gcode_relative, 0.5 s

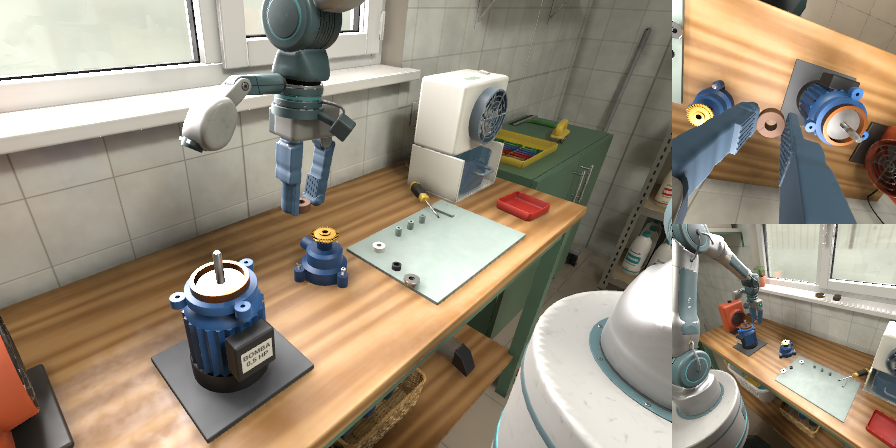R 394 354 261, -3 8 -100, -39 92 8, 29. Base. Camera -127 487 539, 81 -31 -50, -35 -94 3

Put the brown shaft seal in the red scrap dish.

G91 G1 X46.9 Y-136.3 Z-3.9 A0.0 B0.0 C0.0 S0.0
